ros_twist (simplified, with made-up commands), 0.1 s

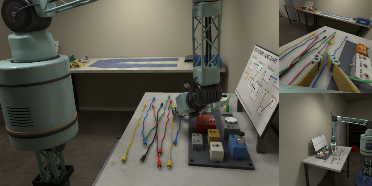R 250 -584 18, 76 33 -57, 40 -92 0, 14. Base. Camera -886 -611 501, 93 18 -31, 17 -98 -5

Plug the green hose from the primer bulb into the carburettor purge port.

twist: {linear: {x: 0.000, y: 0.000, z: 0.000}, angular: {x: 0.00, y: 0.00, z: 0.00}}
gripper: {position: 0.000}
cmd_vel: {linear: {x: 0.000, y: 0.000}, angular: {z: 0.00}}
